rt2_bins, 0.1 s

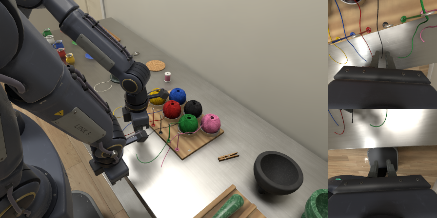R 272 -191 49, 6 24 -97, -3 -97 -24, 24. L 421 -110 36, -1 0 -100, -38 -92 0, 18. Camera 158 -535 609, 48 55 -68, 77 -64 3

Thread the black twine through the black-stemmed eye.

0 139 122 139 135 130 128 199 128 128 128 128 128 128 213
